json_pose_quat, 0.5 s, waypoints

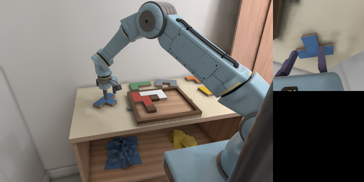R 552 376 53, 0 -1 -100, -75 66 -1, 60. Base. Camera -167 383 486, 85 -19 -49, -22 -98 0
{"arm": {"position": [0.552, 0.376, 0.053], "rotation": [0.003, 0.412, -0.911, 0.005], "gripper": 0.060}, "base": [0.000, 0.000, 0.000]}

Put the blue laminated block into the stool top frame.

{"arm": {"position": [0.552, 0.378, 0.019], "rotation": [0.004, 0.412, -0.911, 0.001]}}
